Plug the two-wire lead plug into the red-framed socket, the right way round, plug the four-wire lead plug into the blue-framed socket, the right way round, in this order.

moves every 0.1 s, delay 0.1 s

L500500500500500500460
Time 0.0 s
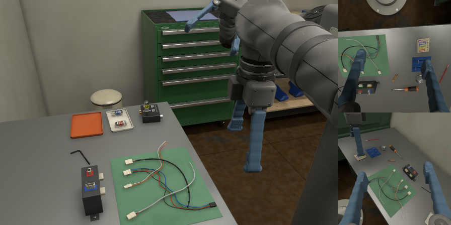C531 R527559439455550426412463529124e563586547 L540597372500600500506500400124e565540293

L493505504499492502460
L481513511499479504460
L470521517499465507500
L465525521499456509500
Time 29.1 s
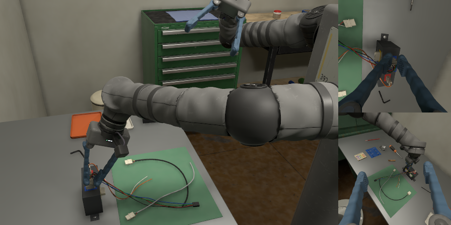C531 R527559439455550426412463529124e563586547 L449642391464592483412460474011e534562350

hold
hold
hold
hold
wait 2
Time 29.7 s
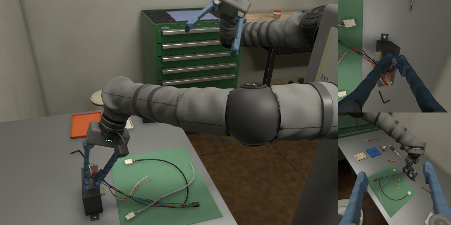C531 R527559439455550426412463529124e563586547 L449642391464592483412460474011e534562350

hold
hold
hold
hold
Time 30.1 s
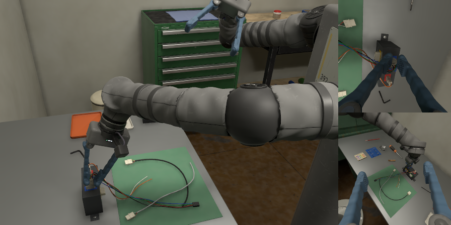C531 R527559439455550426412463529124e563586547 L449642391464592483412460474011e534562350

hold
hold
hold
hold
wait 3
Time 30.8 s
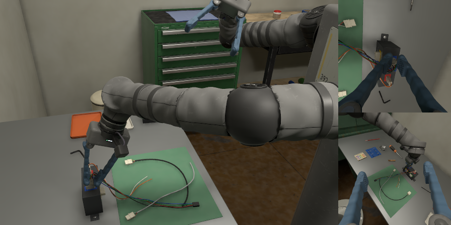C531 R527559439455550426412463529124e563586547 L449642391464592483412460474011e534562350

hold
hold
hold
hold
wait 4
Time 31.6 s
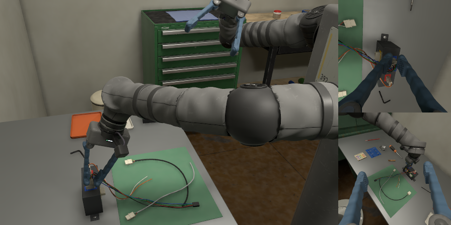C531 R527559439455550426412463529124e563586547 L449642391464592483412460474011e534562350

hold
hold
hold
hold
hold
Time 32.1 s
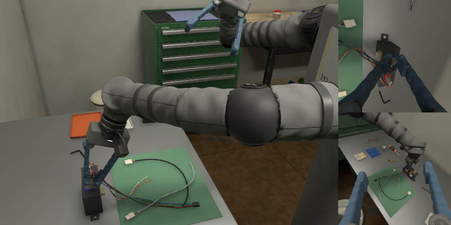C531 R527559439455550426412463529124e563586547 L449642391464592483412460474011e534562350

hold
hold
hold
hold
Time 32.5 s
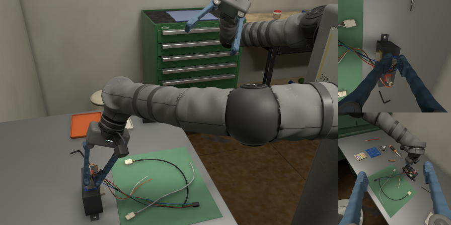C531 R527559439455550426412463529124e563586547 L449642391464592483412460474011e534562350

hold
hold
hold
hold
L498503500500500501500
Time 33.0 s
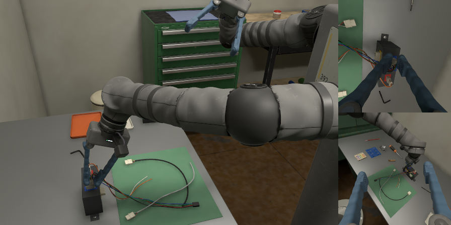C531 R527559439455550426412463529124e563586547 L449642391464592483412460474011e534562350

hold
hold
hold
hold
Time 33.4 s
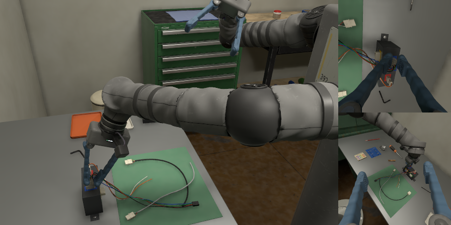C531 R527559439455550426412463529124e563586547 L449642391463592483412460474011e534562350

hold
hold
hold
hold
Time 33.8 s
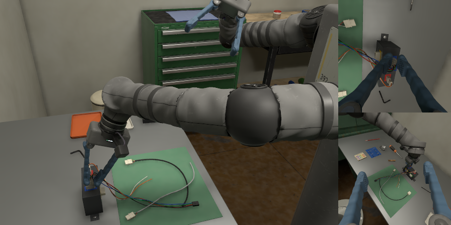C531 R527559439455550426412463529124e563586547 L449642391463592483412460474011e534562350

hold
hold
hold
hold
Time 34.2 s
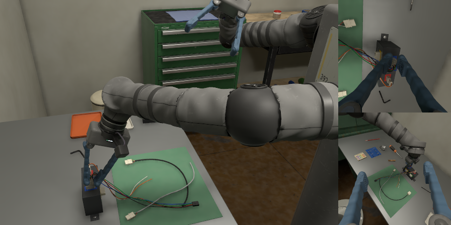C531 R527559439455550426412463529124e563586547 L449642391463592483412460474011e534562350

hold
hold
hold
hold
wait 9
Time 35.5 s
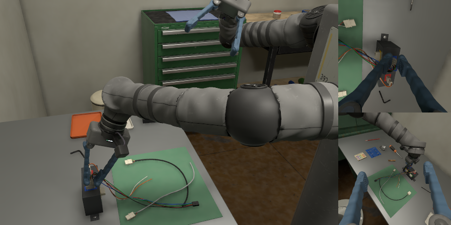C531 R527559439455550426412463529124e563586547 L449642391464592483412460474011e534562350

hold
hold
hold
hold
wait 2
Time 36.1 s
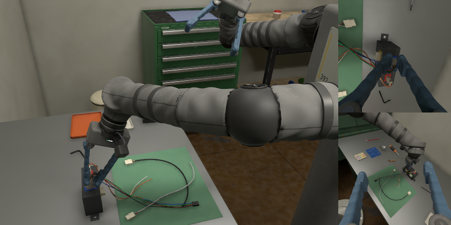C531 R527559439455550426412463529124e563586547 L449642391464592483412460474011e534562350

hold
hold
hold
hold
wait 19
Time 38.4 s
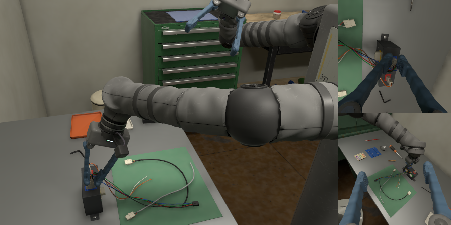C531 R527559439455550426412463529124e563586547 L449642391463592483412460474011e534562350

hold
hold
hold
hold
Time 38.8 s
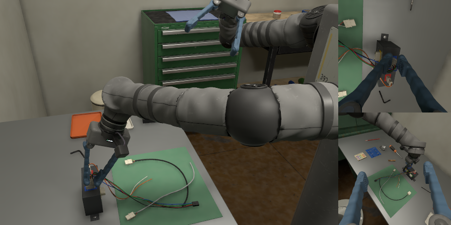C531 R527559439455550426412463529124e563586547 L449642391463592483412460474011e534562350

hold
hold
hold
hold
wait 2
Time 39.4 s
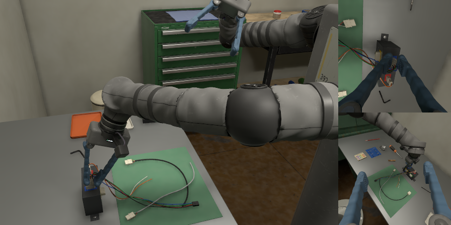C531 R527559439455550426412463529124e563586547 L449642391463592483412460474011e534562350

hold
hold
hold
hold
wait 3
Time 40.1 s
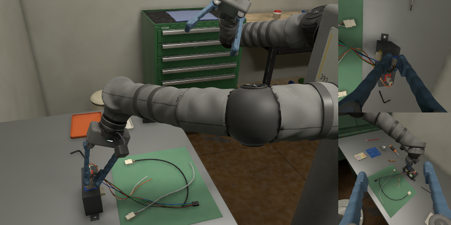C531 R527559439455550426412463529124e563586547 L449642391463592483412460474011e534562350

hold
hold
hold
hold
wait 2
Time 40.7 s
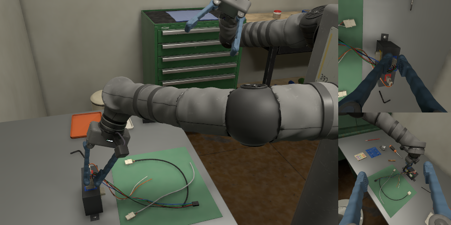C531 R527559439455550426412463529124e563586547 L449642391463592483412460474010e534562350

hold
hold
hold
hold
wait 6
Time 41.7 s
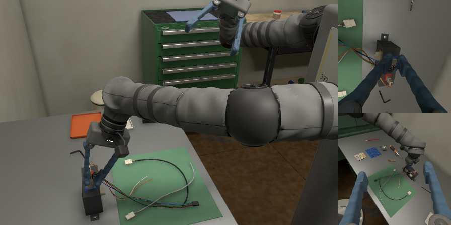C531 R527559439455550426412463529124e563586547 L449642391463592483412460474010e534562350

hold
hold
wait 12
L499504499501500501500
L501505499502500501500
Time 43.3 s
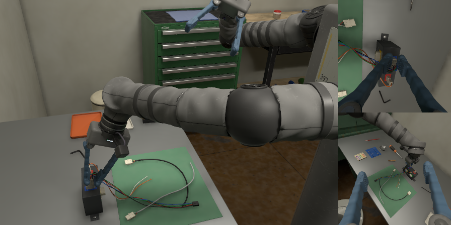C531 R527559439455550426412463529124e563586547 L449642391463591483412460474010e534562350

L501509500
L502512500
L502515500
L502518500
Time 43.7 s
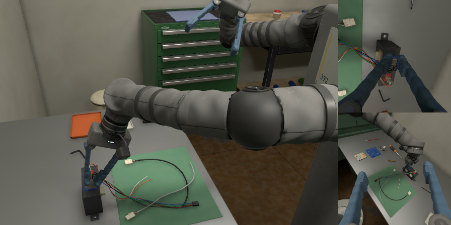C531 R527559439455550426412463529124e563586547 L449642391461591485413459473010e535562347

L502519500
L502520500500500498500
L502520500
hold
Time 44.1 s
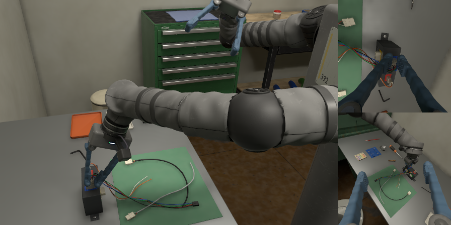C531 R527559439455550426412463529124e563586547 L449643391461591485413458473010e535563347

hold
hold
hold
hold
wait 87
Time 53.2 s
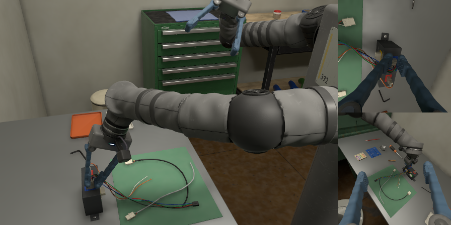C531 R527559439455550426412463529124e563586547 L449644391461591486413458473010e535563347

hold
hold
hold
hold
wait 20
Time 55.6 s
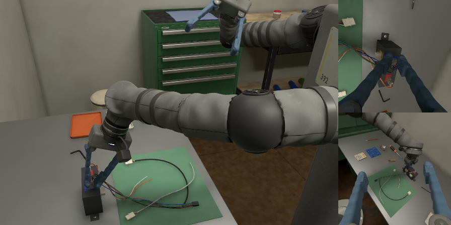C531 R527559439455550426412463529124e563586547 L449644391461591486413458473010e535563347

hold
hold
hold
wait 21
L501509500500500498524
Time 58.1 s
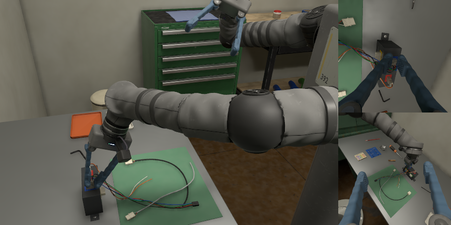C531 R527559439455550426412463529124e563586547 L449644391461591486413458473010e535563347

L500502500
L500500500
L501497500
L506486502501501500500
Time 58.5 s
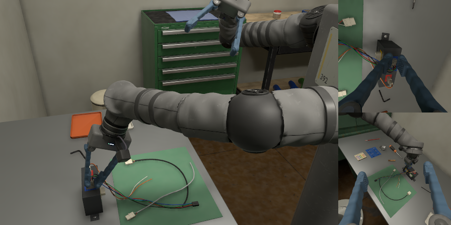C531 R527559439455550426412463529124e563586547 L448643391462591486413459473018e535563348

L513473504503502501500
L516462505505502502500e504472473
L518458504507503502500
L521455497508504502500
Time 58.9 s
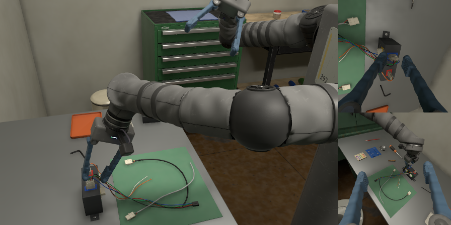C531 R527559439455550426412463529124e563586547 L452635392460591490413459473034e536556340

L523455488510505502500
L524458475512505502500
L525462464514506503500
L525465457515507504500
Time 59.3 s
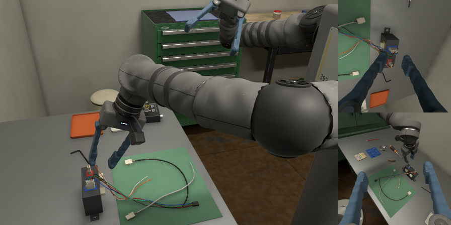C531 R527559439455550426412463529124e563586547 L460621388457590502413459473034e543549321

L524469456515507504500
L518478467
L510488481506503501500
hold
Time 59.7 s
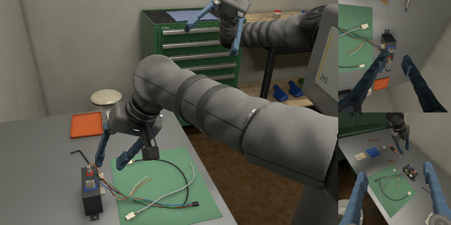C531 R527559439455550426412463529124e563586547 L467612376453587516413459473034e553550304

hold
hold
hold
hold
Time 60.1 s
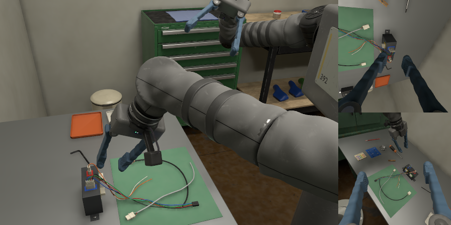C531 R527559439455550426412463529124e563586547 L468611375454587519413459473034e555551301

L487516508503500493497
L474532517506501486500
L464545525508501481500
L462548527509501480500
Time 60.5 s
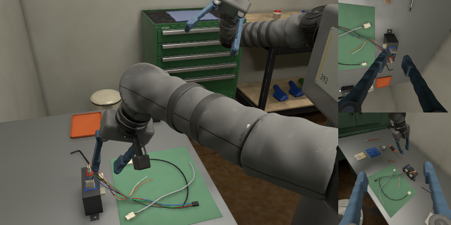C531 R527559439455550426412463529124e563585547 L463617377462590522409468472031e551553305

L465545526509501481500
L469543525508501483500
L477542523506501487500
L484543521505501490500
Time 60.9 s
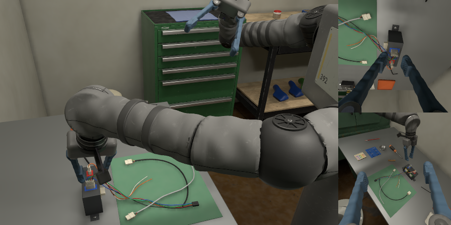C531 R527559439455550426412463529124e563585547 L451632385482593532404492472031e540562327

L491539518503500494500
L494532514502500497500
L497522509
hold
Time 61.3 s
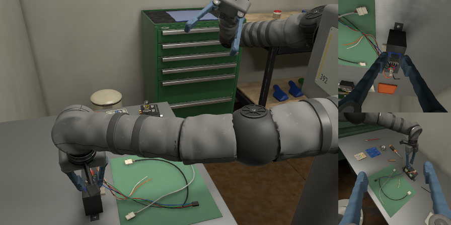C531 R527559439455550426412463529124e563585547 L448643391490593536404500472031e535570347

L499505502
hold
hold
hold
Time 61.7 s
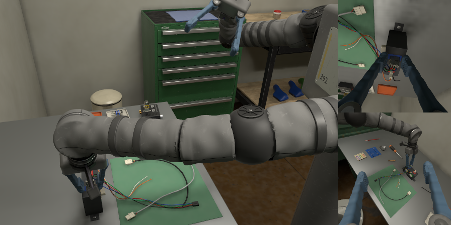C531 R527559439455550426412463529124e563586547 L448646392489593536404500472031e535572350

L500500500500500500469
hold
hold
hold
hold
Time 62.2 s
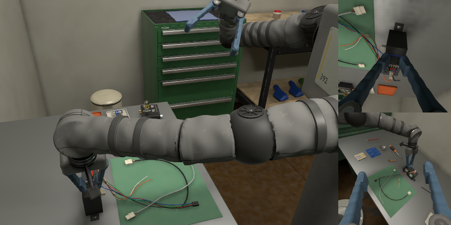C531 R527559439455550426412463529124e563586547 L448646392489593536404500472021e535572350

hold
L500501500
L500503500
L500506499
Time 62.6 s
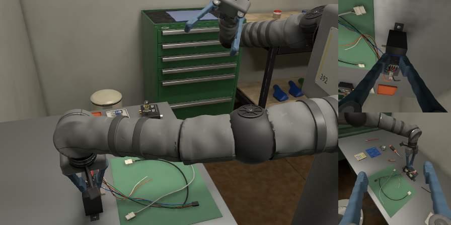C531 R527559439455550426412463529124e563586547 L448646392489593536404500472020e535572350

L501509499
L501511499
hold
hold
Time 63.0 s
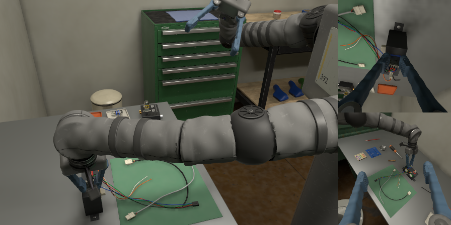C531 R527559439455550426412463529124e563586547 L448646392489592537404500472020e535572350

hold
L501507499
L500503500
L500500500
L500498500
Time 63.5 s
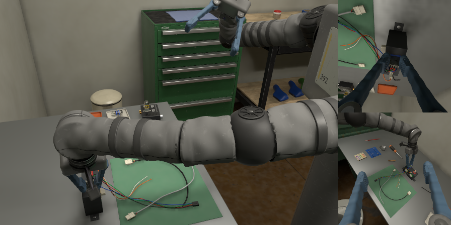C531 R527559439455550426412463529124e563586547 L448646392489592537404500472020e535572350

hold
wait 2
L500498500500500500520
hold
hold
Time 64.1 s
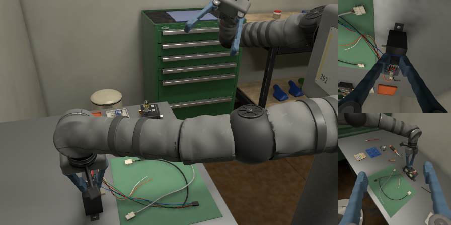C531 R527559439455550426412463529124e563586547 L448646392489593536404500472020e535572350

hold
hold
hold
L500498499
L501487494499499502500
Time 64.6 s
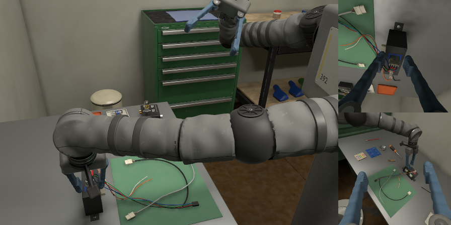C531 R527559439455550426412463529124e563586547 L448645392489593536404500472040e535572350

L502473489498498504500
L504463484498497506500
L506458483498497507500
L510457481497496508500
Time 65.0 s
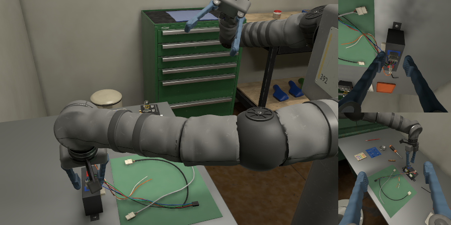C531 R527559439455550426412463529124e563586547 L448638389485593534405496470040e536568340

L515457478496496510500
L523459476495495513500
L531461474495494515500
L537463474494493516500
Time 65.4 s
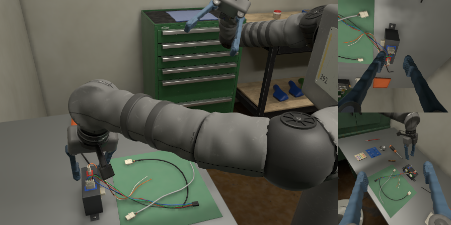C531 R527559439455550426412463529124e563586547 L454623381471592527408481465040e544557316

L539466475494493516500
L529476483496495512500
hold
hold
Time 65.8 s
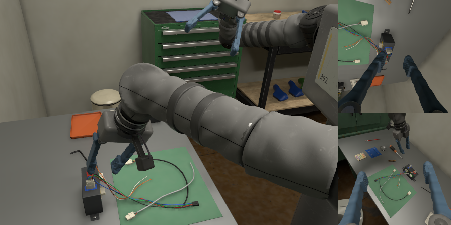C531 R527559439455550426412463529124e563586547 L464613374455587519415465461040e553551303

L502499500
hold
hold
hold
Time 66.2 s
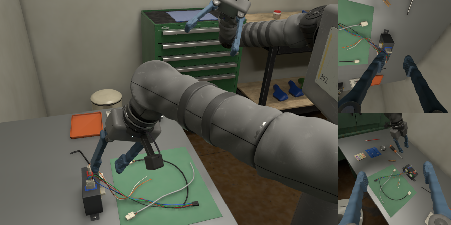C531 R527559439455550426412463529124e563586547 L466612374453586518416463460040e554551302

hold
hold
hold
hold
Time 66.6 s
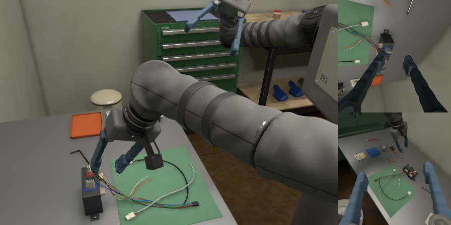C531 R527559439455550426412463529124e563585547 L466612374453586519416463461040e554551302

hold
hold
hold
hold
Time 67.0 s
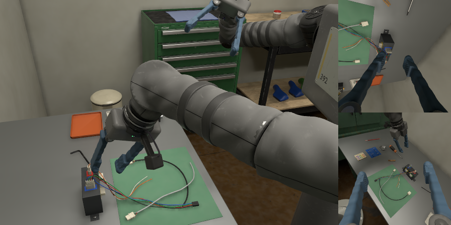C531 R527559439455550426412463529124e563585547 L466612374453586519416463461040e554551302

done
